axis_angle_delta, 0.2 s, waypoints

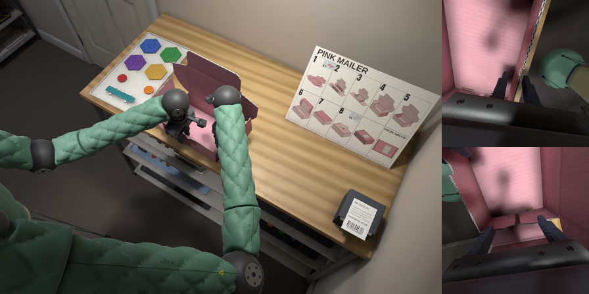R 727 -323 88, 0 0 -100, 100 -1 0, 90. L 655 -179 55, 1 0 -100, -100 1 -1, 30. Base. Camera 216 -646 1095, 40 28 -87, 54 -84 -2

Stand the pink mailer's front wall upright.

right position: 0.0 0.0 -0.2; gripper: 9.0
left position: 0.0 0.0 0.3; rotation: 0.07 0.50 0.86 0.1
base: 0.0 0.0 0.0
